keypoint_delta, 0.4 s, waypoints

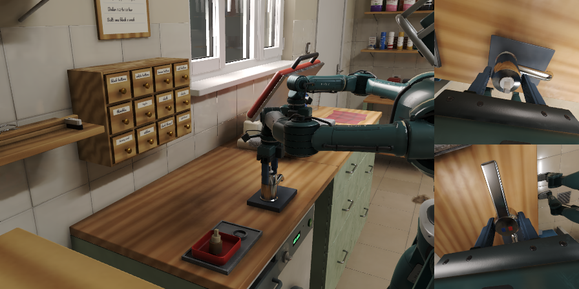R 288 432 1399, -1 100 0, 87 1 -50, 45. L 169 505 1196, 0 100 1, 52 -1 86, 61. Base. Camera 608, -1 31 95, 100 2 0

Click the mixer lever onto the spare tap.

R500500500509500495492500504 L499482499507499509497501493 B500500500
